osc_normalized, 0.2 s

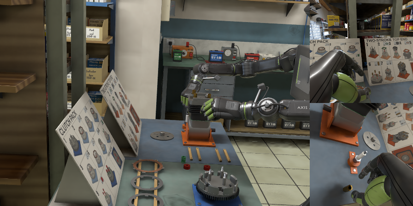R 542 -238 67, 0 0 -100, 51 86 0, 17, tips 15 25 125, 15 69 126, 6 43 74, -10 40 66, -22 39 59. L 539 304 217, 46 -63 -63, -86 -15 -48, 15, tips 15 -26 124, 15 -68 125, 6 -43 74, -10 -40 66, -21 -39 60. Base. Camera 733 1591 611, 0 -96 -27, -100 -1 5

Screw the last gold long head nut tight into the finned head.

[-0.005, -0.003, 0.000, 0.000, 0.000, 0.000, 0.66, 0.000, 0.000, 0.000, 0.000, 0.000, 0.000, 0.000, 0.000, 0.000, 0.000, 0.000, 0.000, 0.000, 0.000, 0.000, 0.000, 0.000, 0.000, 0.000, 0.000, 0.000, 0.68, 0.000, 0.000, 0.000, 0.000, 0.000, 0.000, 0.000, 0.000, 0.000, 0.000, 0.000, 0.000, 0.000, 0.000, 0.000, 0.000, 0.000, 0.000]
